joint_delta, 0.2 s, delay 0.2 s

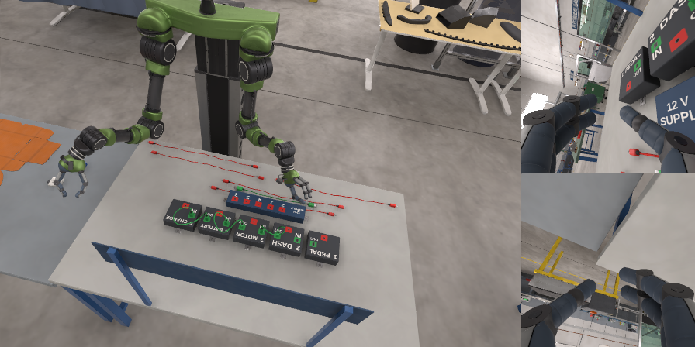R joints 13 20 108 -19 -62 -121, 710 -358 163, 68 11 -72, -43 86 -28, 27, tips 0 -23 146, 12 21 147, -12 21 146. L joints 45 -11 129 11 -74 6, 452 554 126, 73 67 -11, 8 -25 -96, 26, tips 0 22 145, 12 -21 147, -12 -21 146. Torso joints 587. Base. Camera 1242 441 1203, -63 -7 -78, -22 97 8

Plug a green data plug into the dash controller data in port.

R500500500500500500501t500500500i500500500m500500500 L497497504523505712501t500500500i500500500m500500500 B500500500
